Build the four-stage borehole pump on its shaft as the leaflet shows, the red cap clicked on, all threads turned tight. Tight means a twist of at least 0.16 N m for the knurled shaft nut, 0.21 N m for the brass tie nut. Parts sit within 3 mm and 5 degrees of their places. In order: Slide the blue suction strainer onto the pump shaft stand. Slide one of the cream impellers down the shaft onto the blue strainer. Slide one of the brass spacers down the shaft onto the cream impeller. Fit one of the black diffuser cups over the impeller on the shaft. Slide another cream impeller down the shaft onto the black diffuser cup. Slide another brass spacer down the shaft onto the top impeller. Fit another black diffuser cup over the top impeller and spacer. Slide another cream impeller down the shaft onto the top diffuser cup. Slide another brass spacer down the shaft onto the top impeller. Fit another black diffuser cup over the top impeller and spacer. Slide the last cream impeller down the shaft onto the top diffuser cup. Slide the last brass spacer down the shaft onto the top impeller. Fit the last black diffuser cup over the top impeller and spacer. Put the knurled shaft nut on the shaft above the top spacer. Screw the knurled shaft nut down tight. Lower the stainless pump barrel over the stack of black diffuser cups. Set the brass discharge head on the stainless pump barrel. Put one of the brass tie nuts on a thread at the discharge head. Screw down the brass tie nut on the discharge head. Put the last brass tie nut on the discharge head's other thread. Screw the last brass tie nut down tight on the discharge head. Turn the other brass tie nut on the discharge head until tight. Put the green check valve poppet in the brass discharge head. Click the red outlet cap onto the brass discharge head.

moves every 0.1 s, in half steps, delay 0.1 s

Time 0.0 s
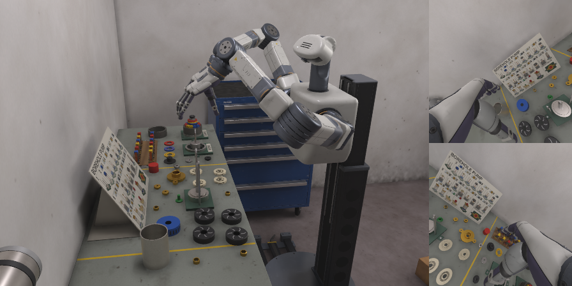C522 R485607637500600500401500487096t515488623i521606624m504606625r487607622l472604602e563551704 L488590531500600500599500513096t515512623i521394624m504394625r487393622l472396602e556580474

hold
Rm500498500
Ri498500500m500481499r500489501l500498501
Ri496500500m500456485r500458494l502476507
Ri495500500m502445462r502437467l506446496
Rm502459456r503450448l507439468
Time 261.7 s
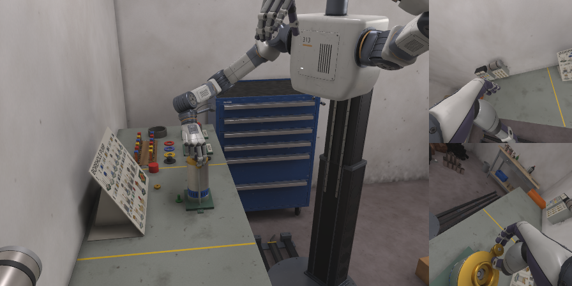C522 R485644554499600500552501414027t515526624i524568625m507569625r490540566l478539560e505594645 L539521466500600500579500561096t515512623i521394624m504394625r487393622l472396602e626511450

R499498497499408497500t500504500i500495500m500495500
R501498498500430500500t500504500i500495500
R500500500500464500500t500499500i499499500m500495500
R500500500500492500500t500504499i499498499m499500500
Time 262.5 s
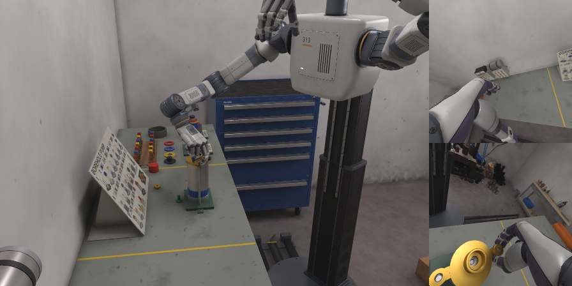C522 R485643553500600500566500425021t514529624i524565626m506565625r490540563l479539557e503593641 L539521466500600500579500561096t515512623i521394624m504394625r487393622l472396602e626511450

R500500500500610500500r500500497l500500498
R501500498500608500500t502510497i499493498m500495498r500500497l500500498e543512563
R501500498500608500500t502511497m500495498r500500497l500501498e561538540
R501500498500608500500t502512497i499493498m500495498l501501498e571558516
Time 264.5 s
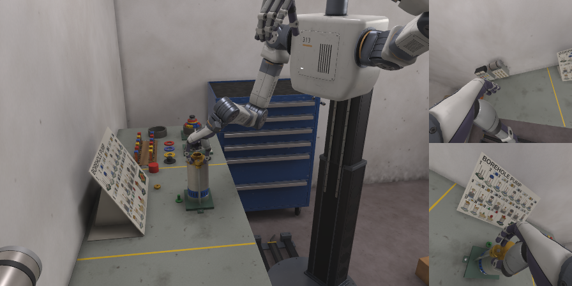C522 R485643553500600499401500517035t515521625i524571626m506571625r490540561l478541555e543623621 L539521466500600500579500561096t515512623i521394624m504394625r487393622l472396602e626511450

R500500500500498500500i499500500r500500504
R500500500500476500500t500501500l500500502
R500502500500448500500r500500502
R499502502500414500500
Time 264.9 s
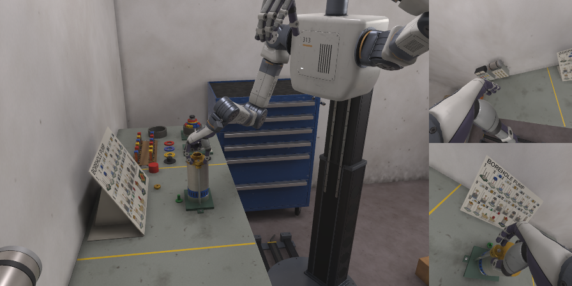C522 R485644553500600500400500500034t515522625i523572626m506571625r490540565l478540557e541622626 L539521466500600500579500561096t515512623i521394624m504394625r487393622l472396602e626511450

R499500502500390500500l501499502e441454618
R498500504500374500500
R499500502498372499500l501499502
R500498500498378499500
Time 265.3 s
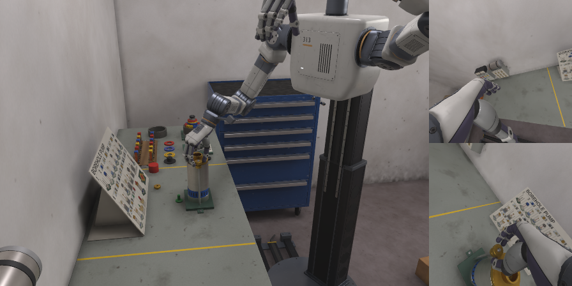C522 R485644553500600501432501427034t515522625i523572626m506571625r490540566l479539559e527611648 L539521466500600500579500561096t515512623i521394624m504394625r487393622l472396602e626511450

R500498500498386499500
R498498499498390499500
R498498499496394498500
R497498501498392499500t500506500i500494500m500496501
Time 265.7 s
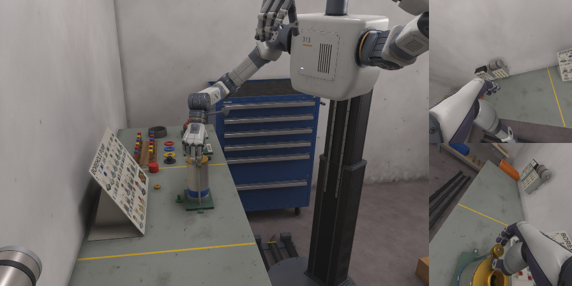C522 R485644553499600500502501400034t515522625i523572626m506571625r490540566l479539560e511596653 L539521466500600500579500561096t515512623i521394624m504394625r487393622l472396602e626511450

R497500501499386497500
R498498499499384497500t500505500i500494500m500495500
R499498497499400497500t500505500i500499500m500494500
R501498498500424500500t500505500m500494500
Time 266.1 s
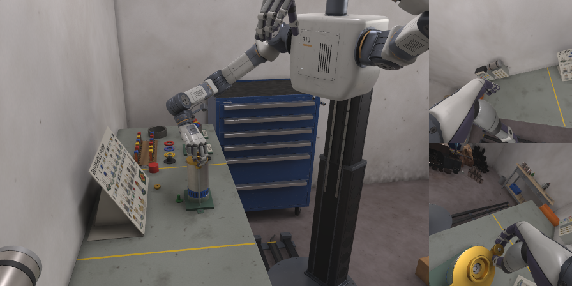C522 R485644553500600499570500428023t515528625i524566626m506566626r490540566l479539560e502593640 L539521466500600500579500561096t515512623i521394624m504394625r487393622l472396602e626511450

R500500500500458500500t500502499i500497499m500499499
R502500501500490500500t500506498i500495499m500499498r500501499l500500499
R501500503500524500500t500509497i500494499m500498498r500500497l500500497
R501500503500550500500i499496499
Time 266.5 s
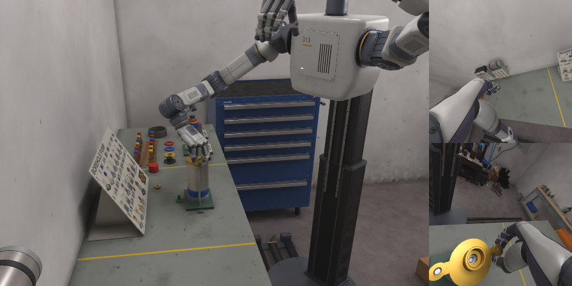C522 R485644553500600499578500437021t515529624i524565626m506564625r490540565l479539559e501593637 L539521466500600500579500561096t515512623i521394624m504394625r487393622l472396602e626511450

R501500503500578500500i499496499r500500497l501500497
R500500500500598500500t503509498i499495499m500496499r500500497l501501498
R500500500500608500500t504510498i499494499r500500497l501501498
R500498500500606500500t504511497r500500497l500500498
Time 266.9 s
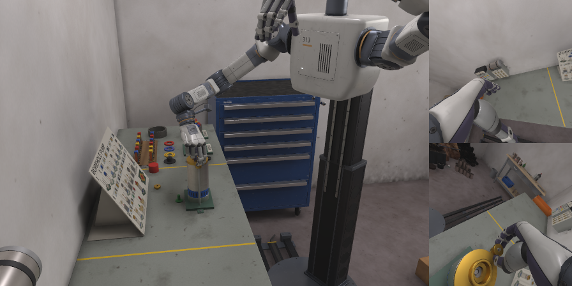C522 R485644553500600500528500404020t514530624i524565626m506564625r490540561l479540555e507594650 L539521466500600500579500561096t515512623i521394624m504394625r487393622l472396602e626511450

R500500500500606500500m500496499r500500497l500500498e544522540
R501500498498606499500i499493498l500500498
R501500498500608500500r500501498l500501498
R501500498499608502500e573578465
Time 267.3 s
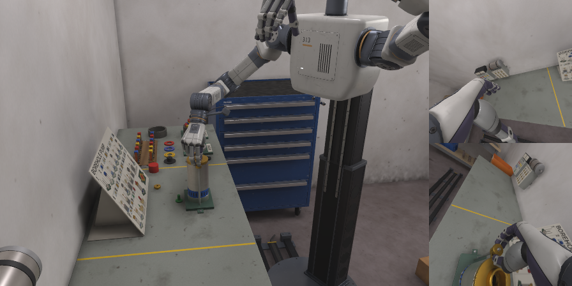C522 R485644554501600500457500410020t515530624i524565626m506564625r490540559l479540553e517600655 L539521466500600500579500561096t515512623i521394624m504394625r487393622l472396602e626511450

R501500498499612502500
R501500498500612500500r499501499l500501499
R499500497502612501500
R498498499502610501500
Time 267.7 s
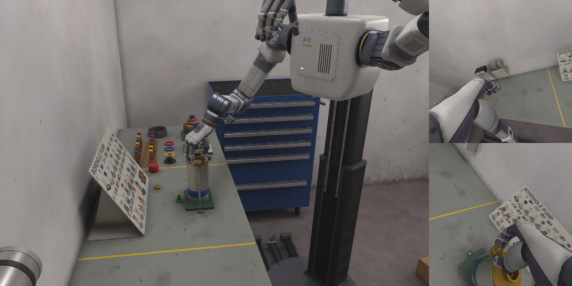C522 R485644553501600499407500465020t515529624i524564626m506563625r490541557l478542551e532616640 L539521466500600500579500561096t515512623i521394624m504394625r487393622l472396602e626511450

R499498497502596501500r500501499
R499498497502574501500t502510498i499495499m500498499
R498498499502542501500t501504500i500498500m500499500
Rt500499500i500501500m500501500r500499501
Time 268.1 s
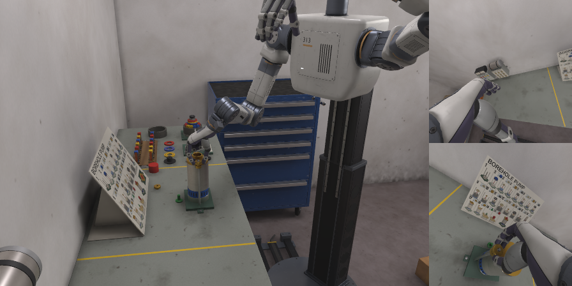C522 R485644553500600499401500516020t514528625i524564626m506564625r490542556l478542551e540622624 L539521466500600500579500561096t515512623i521394624m504394625r487393622l472396602e626511450

Rt501497500i500503500m500503500
Rt501496500i500505500m500505500
Rt501495499i500507499m500506500r500500503l500500502
Ri500504499m500505500r500499504l500499503
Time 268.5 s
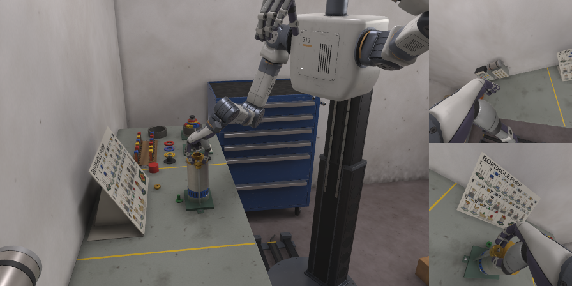C522 R485644553500600499401500517030t515524625i524569626m506568625r490541558l478542552e539622623 L539521466500600500579500561096t515512623i521394624m504394625r487393622l472396602e626511450

Rt500498500i500502500r500498504
R500500500500490500500r500500505l501498505e489494515
R500500500500468500500
R499500502500440500500r500501503l500500503
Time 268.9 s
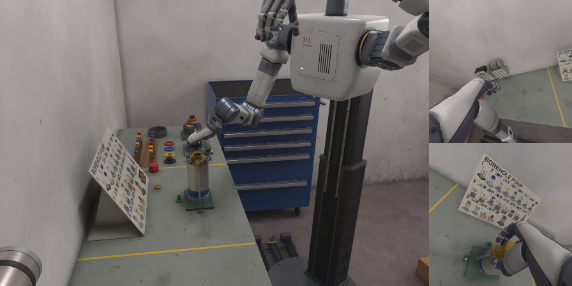C522 R485643553500600500400500508035t515522624i524571626m506571625r490540564l479540557e538621626 L539521466500600500579500561096t515512623i521394624m504394625r487393622l472396602e626511450

R499502502500414500500r500500502l500500502
R499500502500396500500
R500500500498390499500e433434606
R500500500498388499500
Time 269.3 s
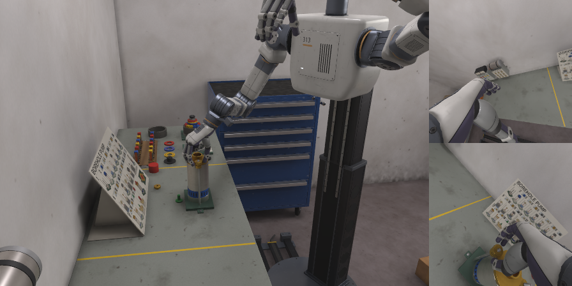C522 R485644553500600500417500444034t515522625i524571626m506571625r490540566l479540559e528612645 L539521466500600500579500561096t515512623i521394624m504394625r487393622l472396602e626511450

R500500500498388499500
R500498500498392499500
R498498499498396499500
R497498501498398499500
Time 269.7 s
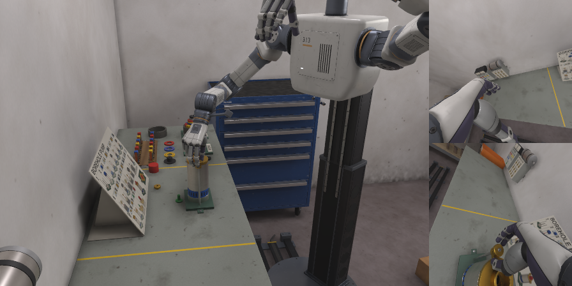C522 R485644553500600501478501403034t515522625i524571626m506571625r490540566l479539559e513596655 L539521466500600500579500561096t515512623i521394624m504394625r487393622l472396602e626511450

R497498501498398499500
R498498499498398499500t500506500i500494500m500496500
R498500499499394497500
R501500498499394497500t500505500i500494500m500496500
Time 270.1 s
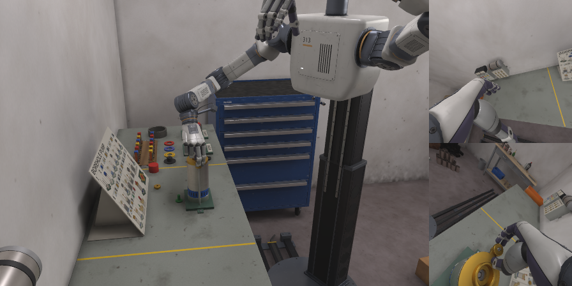C522 R485644554499600500546500411026t515526625i524567626m506568625r490540566l479539559e504591648 L539521466500600500579500561096t515512623i521394624m504394625r487393622l472396602e626511450

R501498498498408499500t500505500i500494500m500496500
R501498498500428500500t500505500i500499500m500496501
R500500500500462500500t500500499m500495500
R500500500500490500500t500504499i499496499m500499499
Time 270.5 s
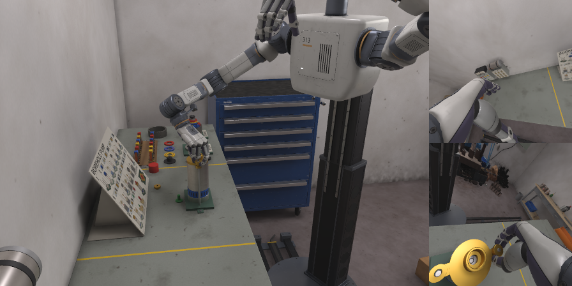C522 R485644553500600499583500445022t516528625i524565626m506565626r490540566l479539559e499591636 L539521466500600500579500561096t515512623i521394624m504394625r487393622l472396602e626511450

R499500502500522500500t500509497i499493498m500498498r500501498l500500498
R499500502502548501500r500500497
R499500502502578501500t500509498m500497499r500500497l501500497
R500500500500598500500t501508498r500500497
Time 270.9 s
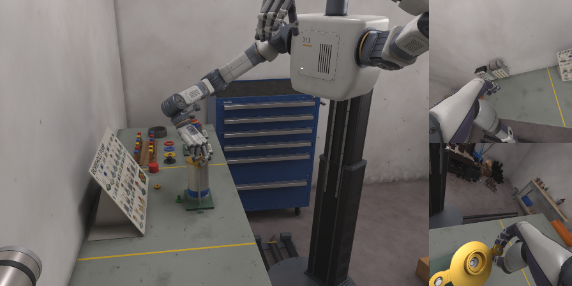C522 R485644553500600500564500423020t514529624i524564626m506566625r490540563l479540557e502591642 L539521466500600500579500561096t515512623i521394624m504394625r487393622l472396602e626511450

R500500500498608499500m500496499r500500497l501501498
R500500500498608499500t503510497i498493498m500495498r500500497l500500498e549520559
R500500500500608500500t503511497r500500497l500500498e571554533
R500500500500610500500l500500498e581572509
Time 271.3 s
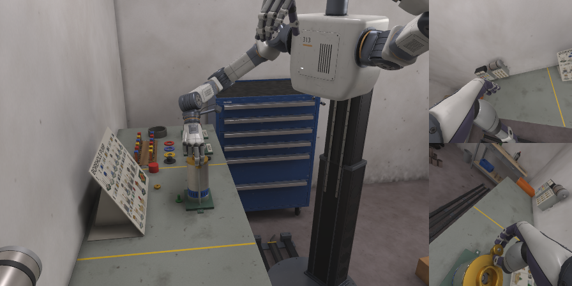C522 R485644553500600500495500400020t515530624i524564625m506565625r490540560l479540554e512596654 L539521466500600500579500561096t515512623i521394624m504394625r487393622l472396602e626511450

R498500499500612500500r500501497l500501498
R498500499500612500500l500501498
R498500499500612500500
R498500499502612501500r499501499l500501499
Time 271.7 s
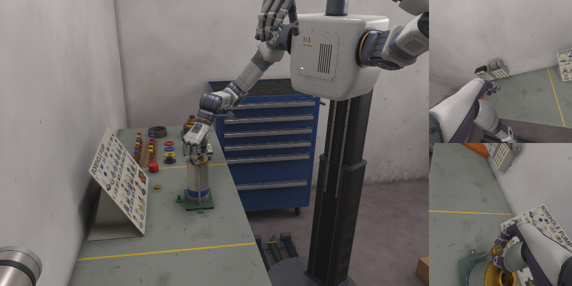C522 R485644553501600499427500432020t515529624i524564626m506565625r490541557l478541552e527611649 L539521466500600500579500561096t515512623i521394624m504394625r487393622l472396602e626511450

R498500499502612501500
R498500499502612501500
R498500499503596499500t501512497r500501499
R498500499503574499500t500510498i499494499m500497499
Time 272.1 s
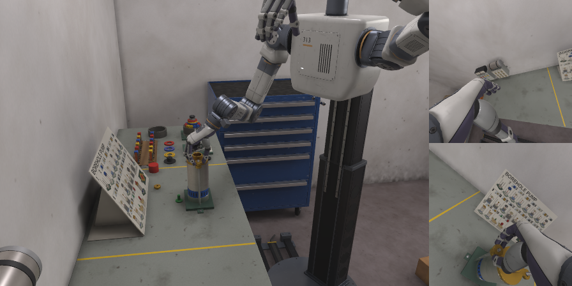C522 R485644553500600498400500499020t516529624i524564625m506564624r490542556l478542551e540622628 L539521466500600500579500561096t515512623i521394624m504394625r487393622l472396602e626511450

R500500500503540499500t500504500i500498500m500499500
Rt501500500i500501500m500501500r500499500
R499500502t501497500i500504500m500503500
Rt501496500i500505500m500505500
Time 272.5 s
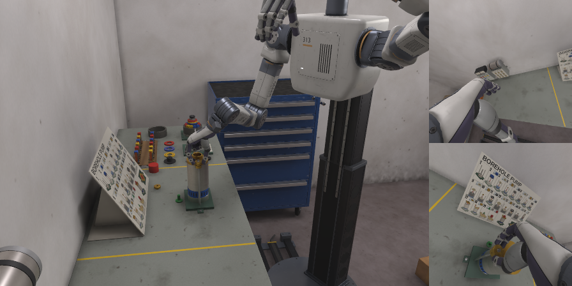C522 R485644553500600499401500517024t515526625i524565626m506565625r490541556l478542551e542623622 L539521466500600500579500561096t515512623i521394624m504394625r487393622l472396602e626511450

Rt500495499i500507499m500505500r500500503l500500502
Ri500505500r500499504l500499503
Rt500498500r500499507l500499503
Rm500501500l501498505
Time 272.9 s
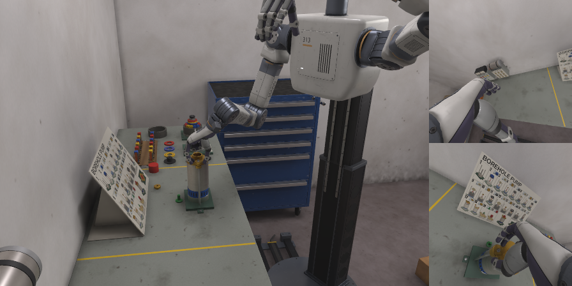C522 R485644553500600499401500517034t515522624i524572626m506570625r490540561l478541554e542623622 L539521466500600500579500561096t515512623i521394624m504394625r487393622l472396602e626511450

R500500500500498500500i499499500m500501501r500500504
R500500500500478500500r500500502l501499504
R500500500500452500500r500500502l500500502
R500500500500422500500e464478589
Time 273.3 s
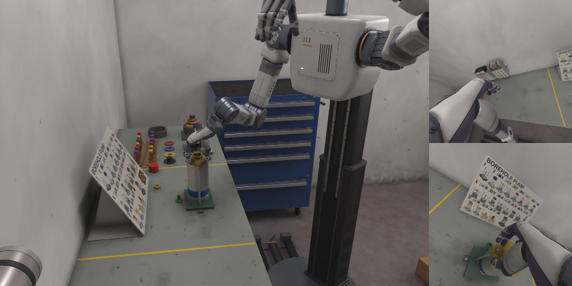C522 R485644553500600500400500502034t515522625i523571626m506571626r490540565l479539559e541622626 L539521466500600500579500561096t515512623i521394624m504394625r487393622l472396602e626511450

R499500502499400502500l500500501
R499500502500388500500
R499500502498384499500
R500498500498384499500
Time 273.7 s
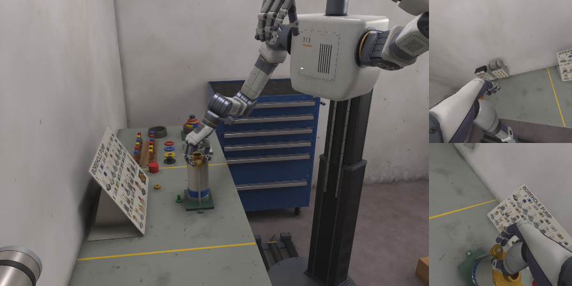C522 R485644553500600501425500434034t515522625i523571626m506571626r490540566l479539560e529612647 L539521466500600500579500561096t515512623i521394624m504394625r487393622l472396602e626511450

R500500500498384499500
R498498499498388499500
R498498499498392499500t500503500i500497500m500497500
R498498499498394499500t500506500i500494500m500494500
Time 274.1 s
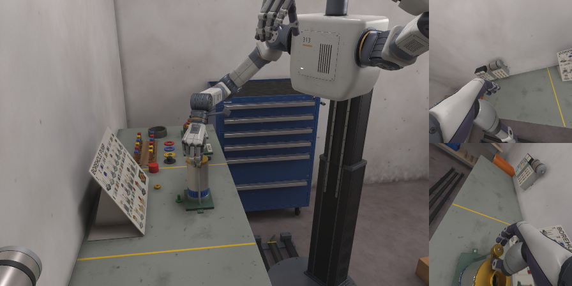C522 R485644553499600501494501400033t515522625i523570626m506571626r490540566l479539560e512597654 L539521466500600500579500561096t515512623i521394624m504394625r487393622l472396602e626511450

R498498499499392497500
R498498499499400497500t500505500i500494500m500494500
R501498498499418497500t500505500i500499500m500499500
R500500500498446499500t500505500
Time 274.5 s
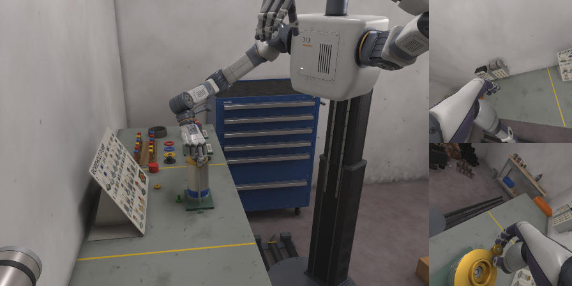C522 R485644553500600500557500418022t515528625i524566626m506565626r490540566l479539560e504593644 L539521466500600500579500561096t515512623i521394624m504394625r487393622l472396602e626511450

Rt500502499i500496499m500497499
R502500501500510500500t500506498i500493498m500494498r500500499l500500499
R502500501500540500500t500510497i499491498m500492498r500500497l501500497
R499500502500568500500t501512497m500493498
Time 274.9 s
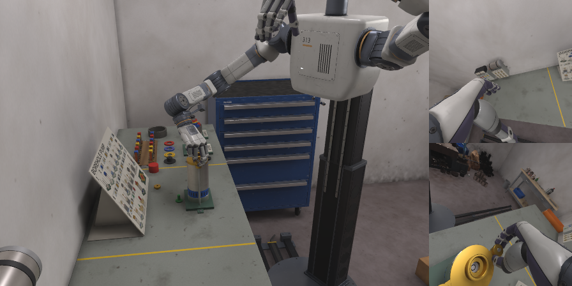C522 R485644553500600500556500417020t514529624i524564626m506564626r490540565l479539558e504593644 L539521466500600500579500561096t515512623i521394624m504394625r487393622l472396602e626511450

R499500502500590500500r500500497l501501497
R500500500500604500500r500500497l501500498e557532550
R500500500500610500500t503511497l500500498e583564525
R500500500500614500500r500500497l500500498
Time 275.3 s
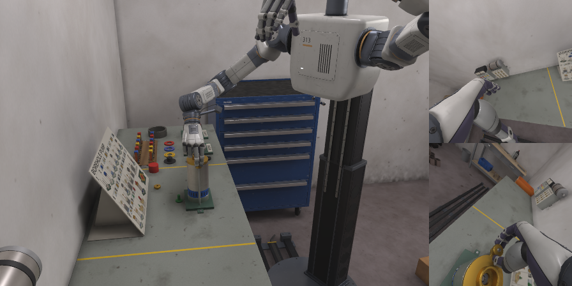C522 R485644553500600500492500400020t514529624i524564626m507563626r490540561l479540555e515599653 L539521466500600500579500561096t515512623i521394624m504394625r487393622l472396602e626511450

R500500500500616500500e588576480
R500500500500618500500r500501497l500501498
R500500500500618500500
R500500500502620501500
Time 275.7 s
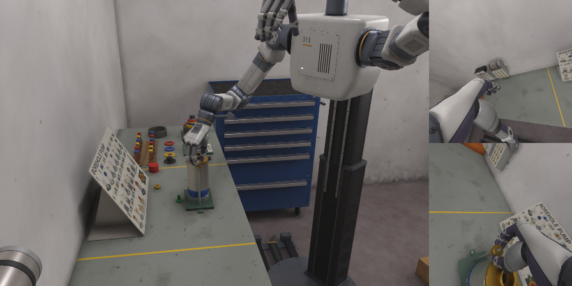C522 R485644553501600499423500436020t515529624i524564626m507563626r490541558l479541553e532614645 L539521466500600500579500561096t515512623i521394624m504394625r487393622l472396602e626511450

R500500500502618501500m499495498r500501498l500501498
R500500500502610501500
R500500500502590501500e530522406
R500498500502562501500t502507499i499496499m500498499
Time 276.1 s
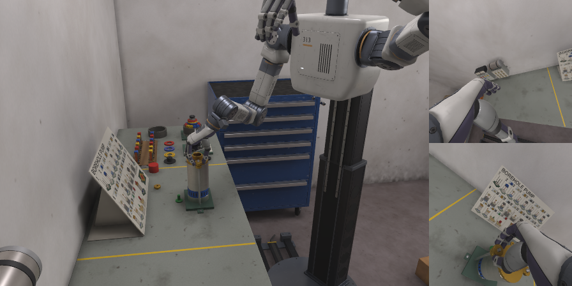C522 R485644553501600499400501504020t515529624i524564626m506563625r490541556l478542551e544623624 L539521466500600500579500561096t515512623i521394624m504394625r487393622l472396602e626511450

R498498499502530501500t500501500i500499500m501500500r500500501l500500501
Rt500498500i500502500m501502500
Rt501496500i500504500m500504500
R500500500t501494500i500508500m500509500r500499502l500500501
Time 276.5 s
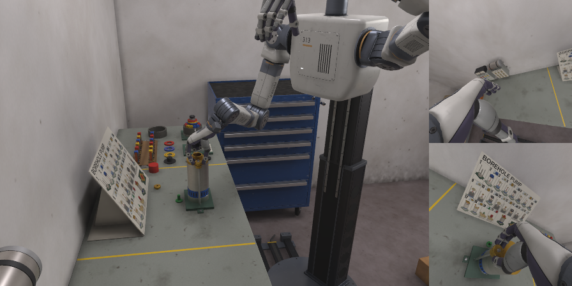C522 R485644553500600499401500517025t514526625i524566626m506565626r490541557l478542552e544624620 L539521466500600500579500561096t515512623i521394624m504394625r487393622l472396602e626511450

Rt501494500m500507500r500498503l500499501
Rt500498500i500503500m500504500r500499506l501497504
R500498500l500499503
R497480503500498500500l500500502
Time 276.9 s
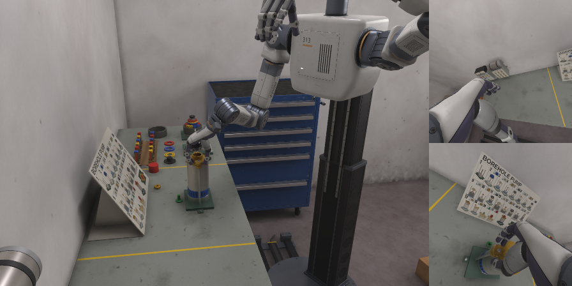C522 R485644553500600500401500517035t515522625i524572626m506572626r491540563l478539555e544624620 L539521466500600500579500561096t515512623i521394624m504394625r487393622l472396602e626511450

R493460508500496500500r500500502l500500502
R473456524500486500500r500500502e467488523
R451468540500476500500
R429492557500464500500r500500502l501500502
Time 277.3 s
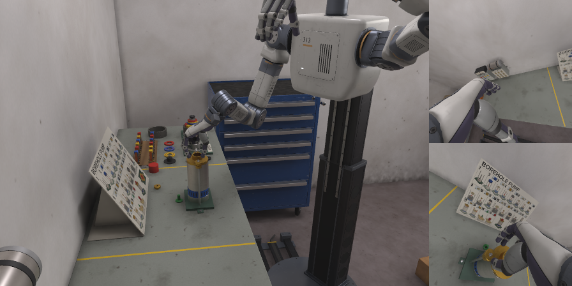C522 R480636557500600500400500508035t515522625i524572626m506572626r490540565l478539557e539622625 L539521466500600500579500561096t515512623i521394624m504394625r487393622l472396602e626511450

R418514568500456500500t500498500i500502500m500502500
R417540570500452500500
R420556564500450500500l500500501
R426572558500452500500
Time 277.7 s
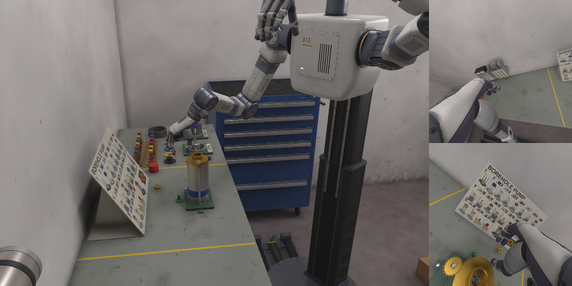C522 R464643571501600500403501476038t515520625i524573626m506574626r491540566l479539559e533615643 L539521466500600500579500561096t515512623i521394624m504394625r487393622l472396602e626511450

R430580555497452501500
R435586553497452501500
R437588554498454499500
R438592550500454500500
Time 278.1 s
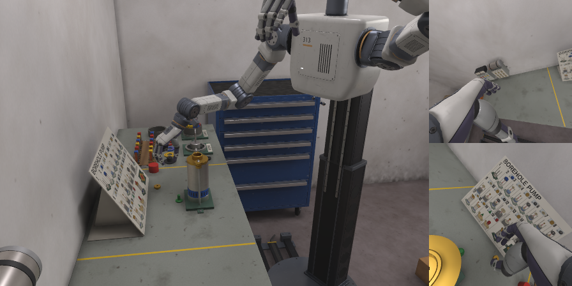C522 R450659581501600500416501446038t515520625i524574626m506574626r491540566l479539559e527607655 L539521466500600500579500561096t515512623i521394624m504394625r487393622l472396602e626511450

R441594549499454502500
R448596543499454502500
R456596538499456502500
R474578522499466502500
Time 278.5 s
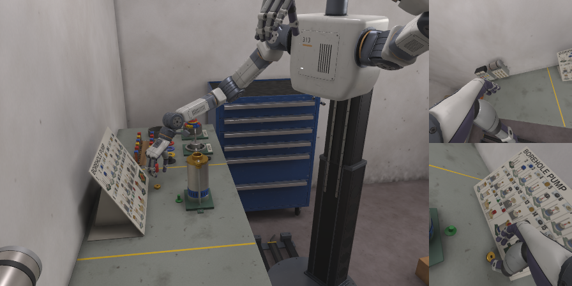C522 R440678590500600500437500422038t515520625i524574626m506574626r491540566l479539559e517602652 L539521466500600500579500561096t515512623i521394624m504394625r487393622l472396602e626511450

R487558510499476502500
R497532503500486500500e487502473
hold
hold
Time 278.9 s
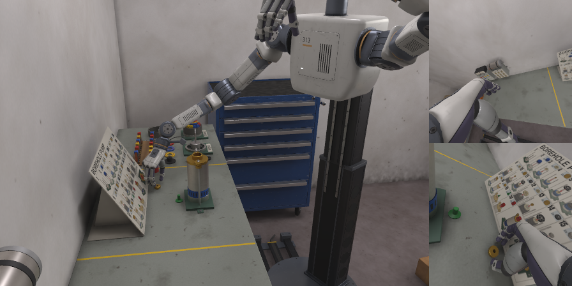C522 R438685591500600500447500415038t515520625i524574626m506574626r491540566l479539559e514603646 L539521466500600500579500561096t515512623i521394624m504394625r487393622l472396602e626511450

hold
hold
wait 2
R501510498
R501520498t500502500i500497500m500499500
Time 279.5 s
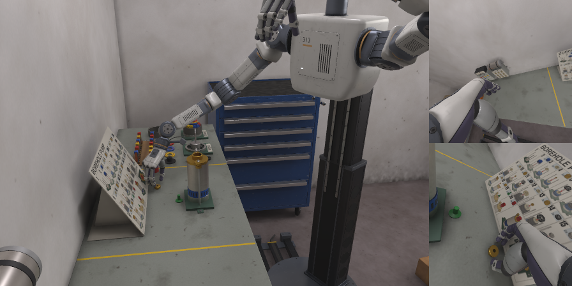C522 R438686591500600500447500416038t515520625i524574626m506574626r491540566l479539559e514603646 L539521466500600500579500561096t515512623i521394624m504394625r487393622l472396602e626511450

R502526496t500506499i499495499m500497499r500500499
R501524498t500503500i500497500m500497500
R501514498i500499500m500498500
hold
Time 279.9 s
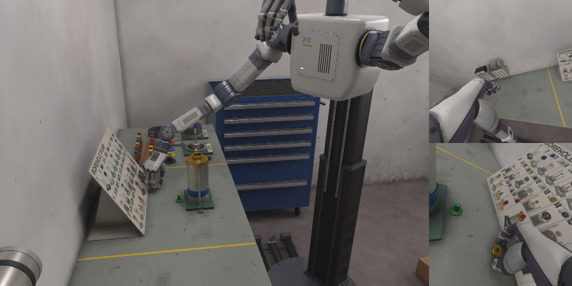C522 R438690591500600500446500416031t515524624i524570626m506571625r491540566l479539559e514604642 L539521466500600500579500561096t515512623i521394624m504394625r487393622l472396602e626511450

R500500500r500500501
Rt500505500i500493500m500495500
hold
Rt500506500i500493500m500495500
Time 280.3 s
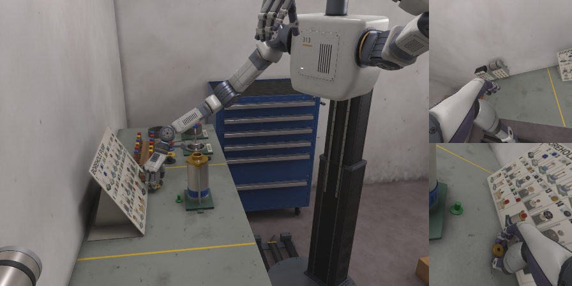C522 R438690591500600500447500416024t515527625i524565626m506567625r491540566l479539559e514604642 L539521466500600500579500561096t515512623i521394624m504394625r487393622l472396602e626511450

Rt500505500i500495500m500495500
Rt500500499i500498500m500495500
Rt501503499i499496499m500499499
Rt501509498i499495498m500498498r499501498l500500499
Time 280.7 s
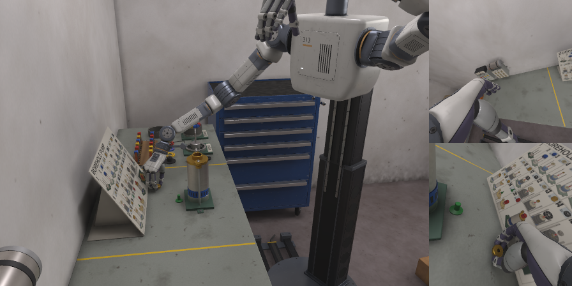C522 R438690591500600500447500416022t515526625i524563626m506564626r491540566l479539559e514604642 L539521466500600500579500561096t515512623i521394624m504394625r487393622l472396602e626511450

Rt501514497i499494498m500497498r500500497l500500497
Ri499494498r500500497l501500497
Rm500496499r500500497
Ri499493498r500500497l501501498
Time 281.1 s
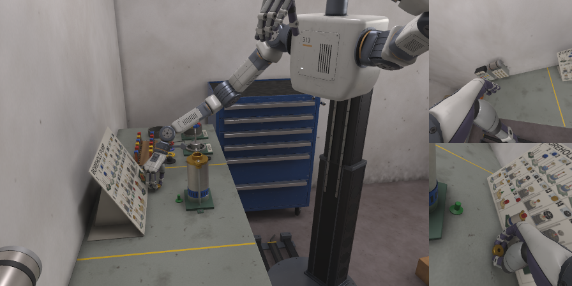C522 R438691591500600500446500416020t514529625i524562626m506564625r490540563l479539556e514604642 L539521466500600500579500561096t515512623i521394624m504394625r487393622l472396602e626511450

Rm500495498r500500497l500500498
Rt502512497r500500497l500500498
R500498500r500500497l500500498
R500486500500498500500l500501498
